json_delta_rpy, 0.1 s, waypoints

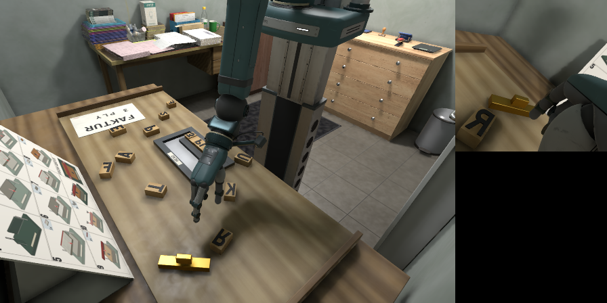R 635 201 78, 19 18 -96, 97 14 22, 44, tips 15 6 124, 15 88 126, 6 43 74. Camera 894 470 534, -60 -51 -62, -67 74 4

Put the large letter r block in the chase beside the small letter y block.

{"arm": {"position": {"x": 10.3, "y": 23.2, "z": -3.7}, "rotation": {"roll": -1.2, "pitch": 6.9, "yaw": 0.7}, "thumb": {"thumb_x": 0.1, "thumb_y": -0.5, "thumb_z": 0.2}, "index": {"index_x": 0.0, "index_y": -0.1, "index_z": 0.0}, "middle": {"middle_x": 0.0, "middle_y": 0.0, "middle_z": 0.1}}}
